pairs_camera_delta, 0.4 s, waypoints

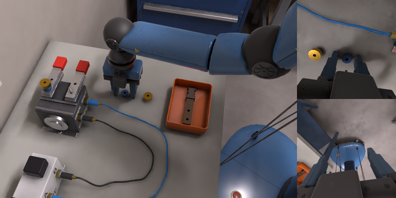R 166 -381 893, -2 56 83, 61 -65 45, 94. L -67 -21 865, -1 56 83, -98 -17 10, 40. Base. Camera 721, 2 -56 -83

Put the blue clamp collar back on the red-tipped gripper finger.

R: position x=+0 y=+0 z=+0 | L: position x=+0 y=+0 z=+0 grip=-40 | base forward=+0 left=+0 turn_left=+0.0
